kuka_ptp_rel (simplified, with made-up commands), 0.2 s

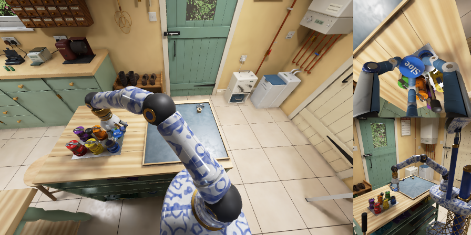R joints -36 49 27 67 -22 68 -51, 429 451 143, 2 0 -100, -41 91 0, 50, tips 0 -34 146, 29 16 146, -29 16 146. Torso joints 583. Base. Head -4 50. Camera 17 145 743, 64 -5 -77, -8 -100 0

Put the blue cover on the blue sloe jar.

PTP_REL {A1 -4.57, A2 4.52, A3 0.73, A4 -7.97, A5 -1.39, A6 3.43, A7 -2.88}
GRIP(35.6)
